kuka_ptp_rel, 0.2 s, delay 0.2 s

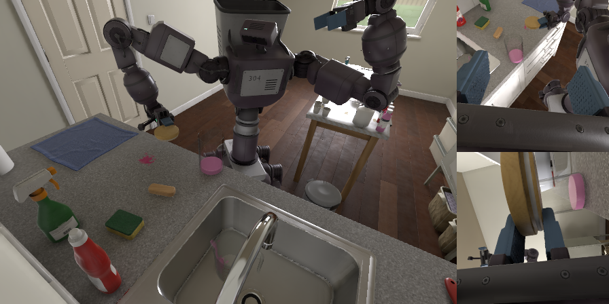R joints 20 120 -100 138 73 84 -107, 271 -447 1025, 94 33 1, 0 2 -100, 24. L joints 81 43 1 119 -61 83 -3, 407 90 1439, -14 -92 -37, -97 20 -14, 94. Torso joints 223. Camera 1127 -413 1532, -76 21 -61, 24 97 4

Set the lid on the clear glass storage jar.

R: PTP_REL {A1 1.53, A2 2.12, A3 5.12, A4 -2.04, A5 -5.20, A6 -2.76, A7 7.92}
R: GRIP(0.0)
